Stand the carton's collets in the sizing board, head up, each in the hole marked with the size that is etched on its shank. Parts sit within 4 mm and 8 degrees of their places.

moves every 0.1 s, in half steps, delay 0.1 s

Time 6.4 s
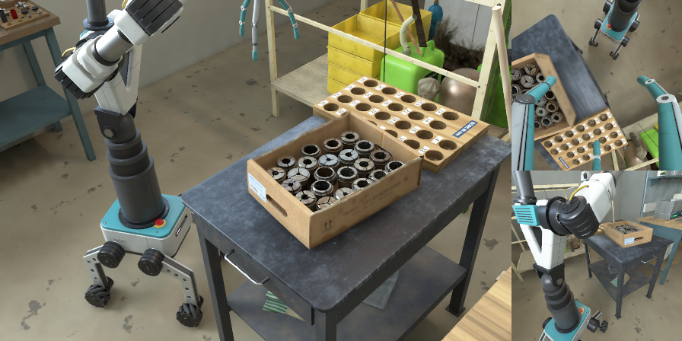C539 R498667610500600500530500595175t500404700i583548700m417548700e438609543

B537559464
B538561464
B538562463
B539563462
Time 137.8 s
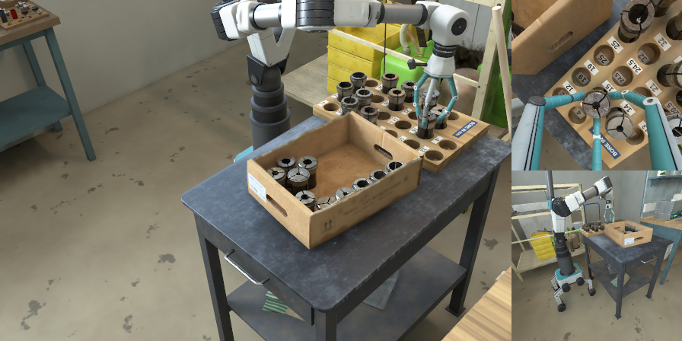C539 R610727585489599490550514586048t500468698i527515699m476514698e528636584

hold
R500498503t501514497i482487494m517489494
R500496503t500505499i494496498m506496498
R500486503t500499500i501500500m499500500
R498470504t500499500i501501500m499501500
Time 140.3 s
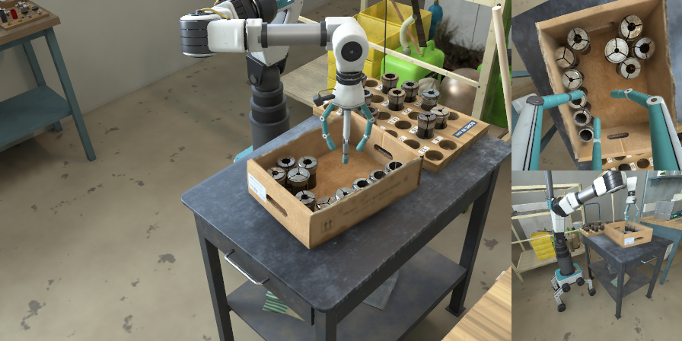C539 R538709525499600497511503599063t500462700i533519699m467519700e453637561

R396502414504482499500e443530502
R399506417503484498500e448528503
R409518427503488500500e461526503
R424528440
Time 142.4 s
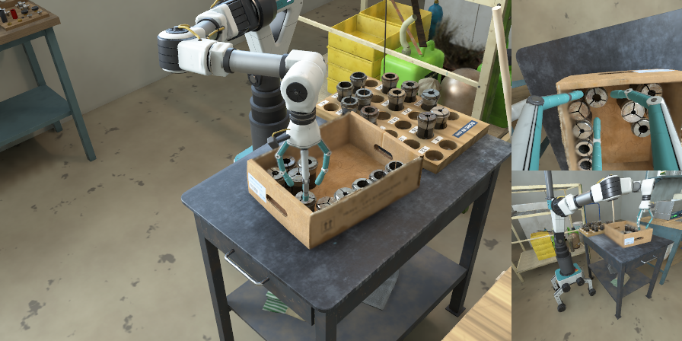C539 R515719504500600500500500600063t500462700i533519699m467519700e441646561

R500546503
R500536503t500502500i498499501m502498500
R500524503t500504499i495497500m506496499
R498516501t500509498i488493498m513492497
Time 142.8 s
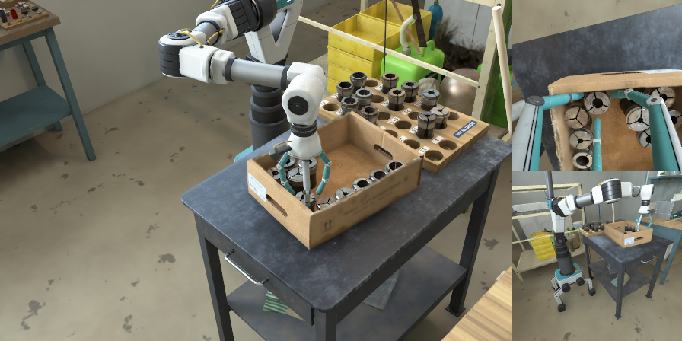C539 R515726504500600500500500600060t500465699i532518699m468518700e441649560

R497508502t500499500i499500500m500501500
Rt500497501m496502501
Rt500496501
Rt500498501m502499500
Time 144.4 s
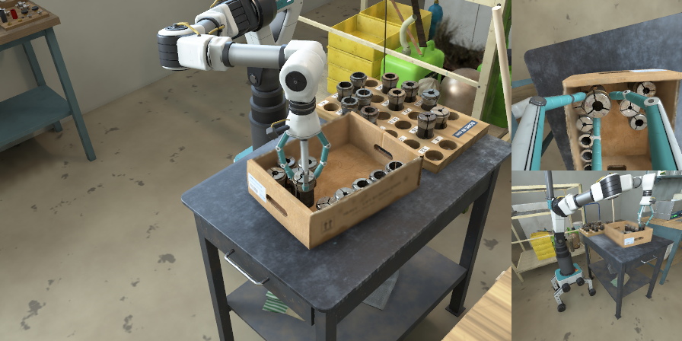C539 R516705505501600500501500600050t500469698i528517699m474515699e442641562

R561416574500514500500e529462505
R575446591500518500500e534470501
R584472599501520502500e537474501
R586484602501520502500e543478499
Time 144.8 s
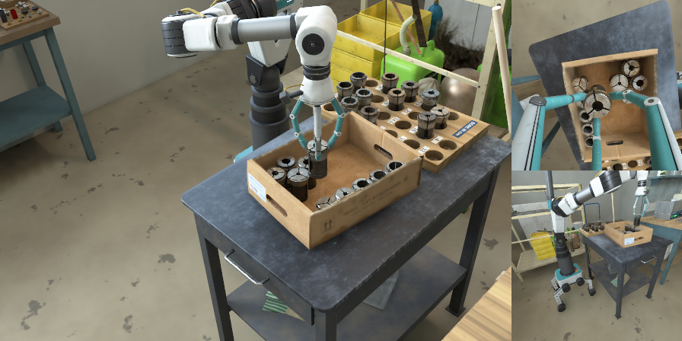C539 R528694518501600500510500599050t500469698i528517699m473515699e447634563

R588490604500520500500e544478501
R589492606500520500500e550476501
R589494606500520500500e552474505
R586494605502520499500e559474504
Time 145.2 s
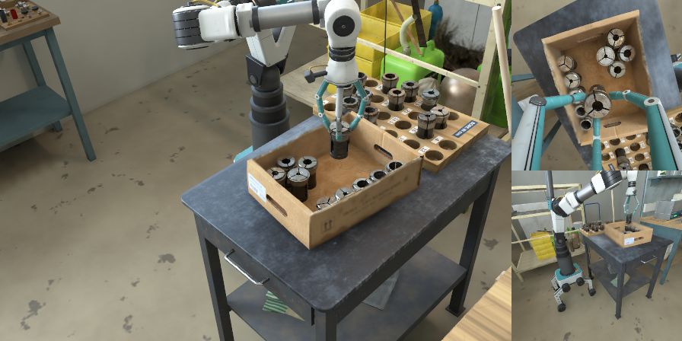C539 R543694535500600499522501598050t500469698i528517699m473515699e455630563

R586494605502520499500e563476506
R586494602502522499500e567476508
R586494605502520499500m525487492e576474512
R588494604500520500500e578476515
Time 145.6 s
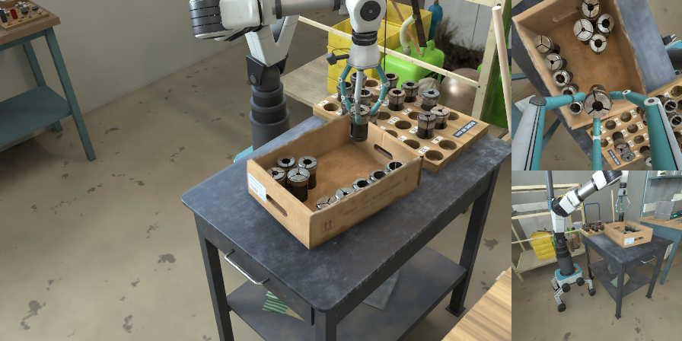C539 R558694553500600500534500594050t500469698i528517699m474515699e467624565

R588494604500520500500e582474519
R588494604500520500500e585474524
R586494605502520499500e585476527
R586494605502520499500e588482530
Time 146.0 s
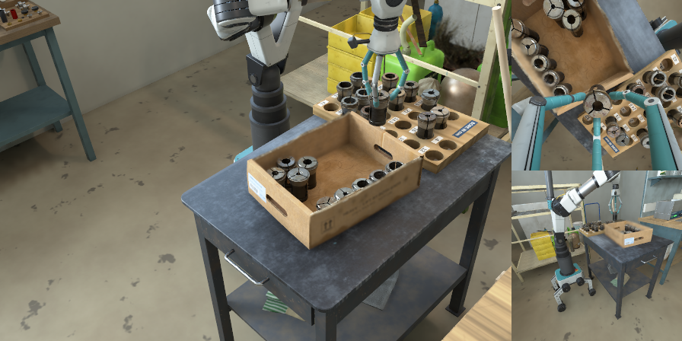C539 R574694570500600500545500589050t500469698i528517699m474516699e482619569

R588494604502522499500e589484534
R588494604500522500500e591484540
R588492604499520498500e593484546
R586494605499520498500e594488551
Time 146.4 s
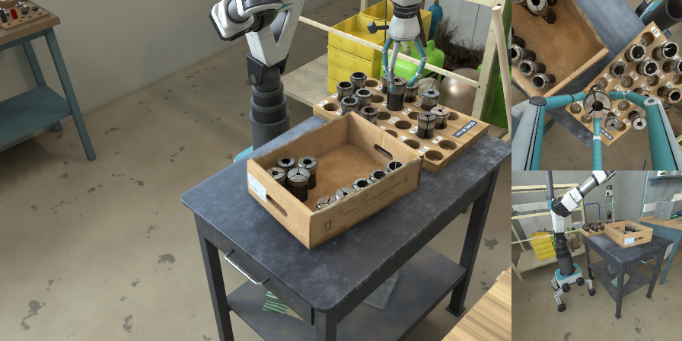C539 R589694588500600500556500583050t500469698i528517699m474516699e498616576

R585498604502518499500e592492555
R584504599502514499500e589500554
R576512593502510499500e584508551
R565522579e573514544
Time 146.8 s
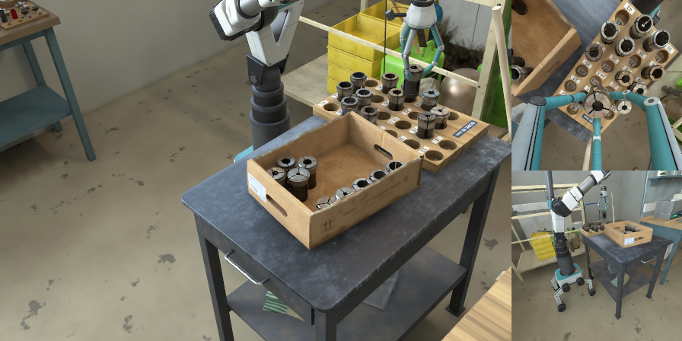C539 R604695605500600500564500577050t500469698i528517699m474516699e514614586

R542524553
R522522528
hold
hold
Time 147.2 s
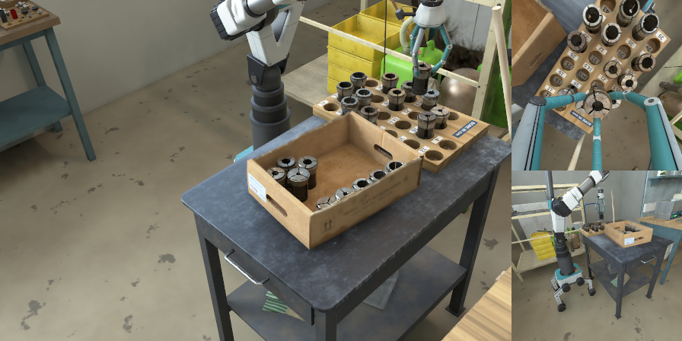C539 R610700611500600500564500576050t500469698i528517699m474516699e520616590

hold
R498496504
hold
hold
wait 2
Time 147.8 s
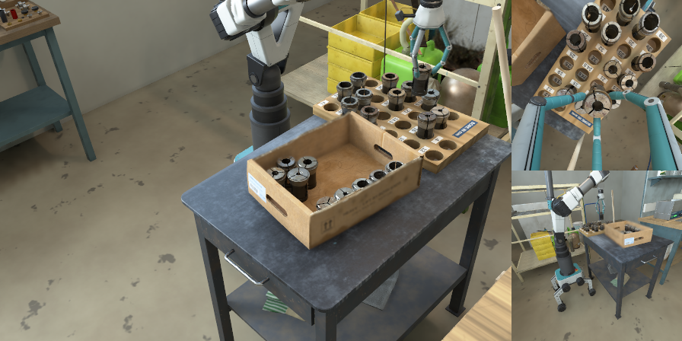C539 R609700611500600501564499577050t500469698i528517699m474516699e520616589

hold
hold
R497496502
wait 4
R501510504
R502528503
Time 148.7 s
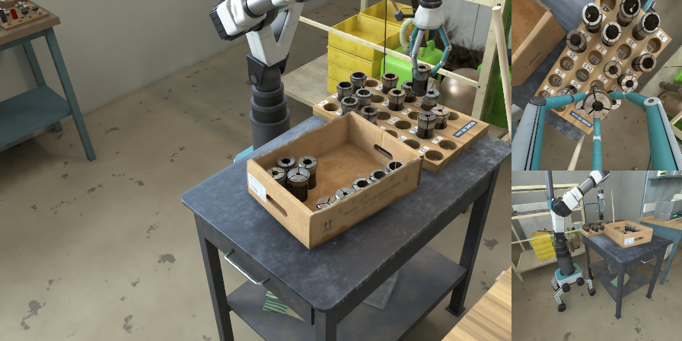C539 R609700611500600501564499577050t500469698i528517699m474516699e520617589

R501562502497500500500i473485491m525486491
R501586502e516536488
R500590503e516538488
R500580503e518536491
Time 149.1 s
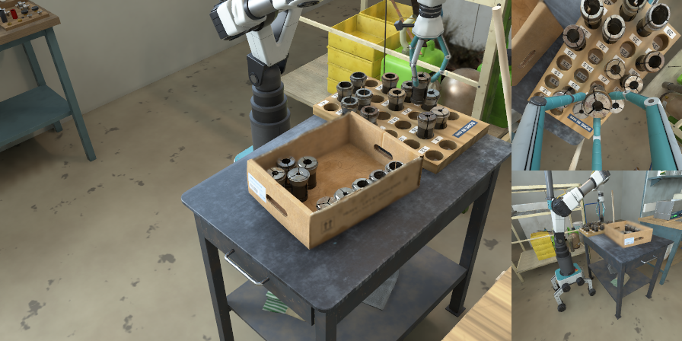C539 R610712611500600500564500577050t500469698i528517699m474515699e522622587

R500562503e512528493
R500550503e509522495
R500540503
R500532503
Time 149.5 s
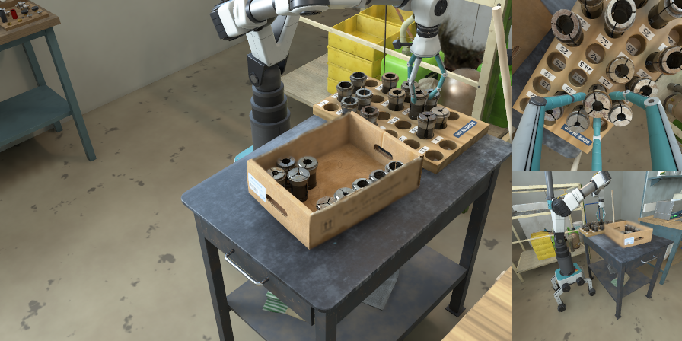C539 R610724611500600500564500577050t500469698i528517699m474515699e524626586

R500520503
R500508503
hold
hold
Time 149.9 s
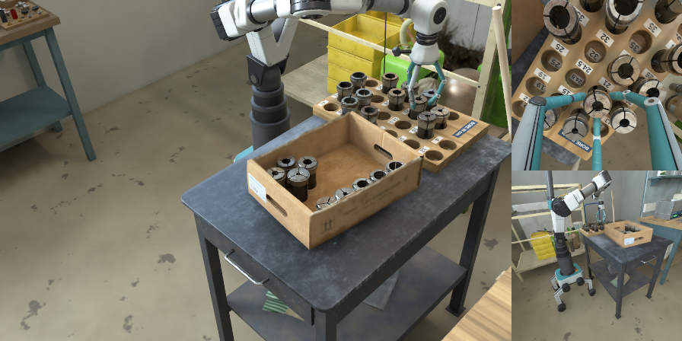C539 R610728611500600499564500576050t500469698i528517699m474515699e525627586

R500500503t500509498i487492497m513493497
R498498504t500499500i500500501m501500500
R498486504i501500500m499500500
R497470502t500498500i501501500m499501500
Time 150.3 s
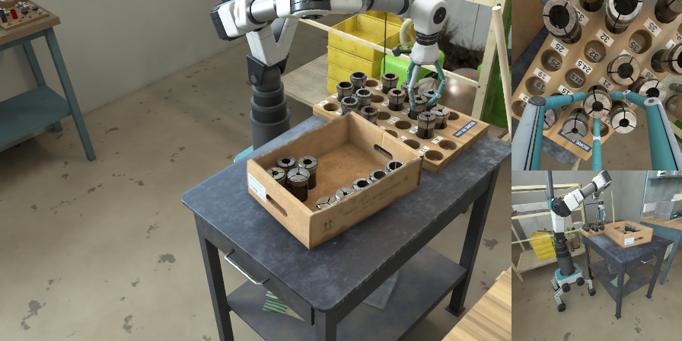C539 R610727611500600499564500576054t500468699i529518700m472516699e525627586

R497438500t500498500i502501500m499501500
R489412493t500498500i502501500m499501500e476464501
R463410473500498500500t500496501i503501500m496502500e449460484
R436424449500496500500t500496501i503501500m496502500e421462465
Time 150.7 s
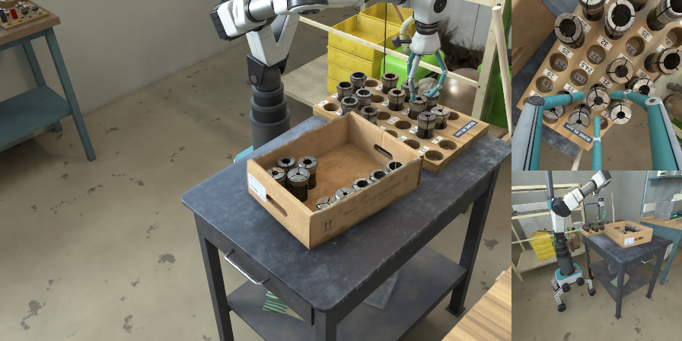C539 R608715609501600499564500577059t500465699i532519700m470518699e520622586

R412450427502492499500i502500500e404478446
R400470416503488500500t500498500e395494438
R396486414501486502500e396506440
R395496412501484502500e394512444
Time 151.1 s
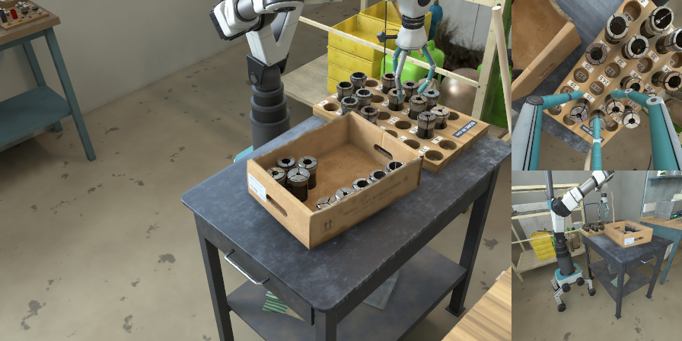C539 R592709596501600501559499580064t500461699i533519700m467519699e502619576

R396498414501484502500e392514451
R396498414501484502500e391518456
R396498414501484502500e394528459
R395500412501484504500e393530465
